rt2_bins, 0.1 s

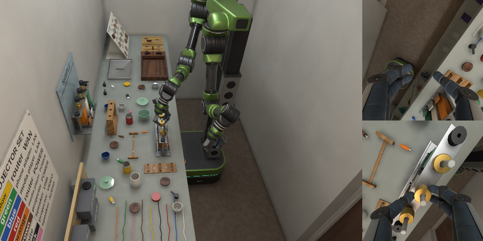R 369 397 166, -5 -3 -100, -81 -59 6, 28, tips 0 -24 146, 12 21 147, -12 21 147. L 118 658 217, 0 0 -100, 91 42 0, 42, tips 0 30 146, 12 -29 146, -12 -29 147. Base. Camera 455 1545 1288, -13 -71 -69, -99 11 7

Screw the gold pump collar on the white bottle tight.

0 128 128 128 128 128 86 237 128 134 125 128 123 126 128 123 126 128 128 128 128 128 128 171 128 128 128 128 128 128 128 128 128 128 128 128
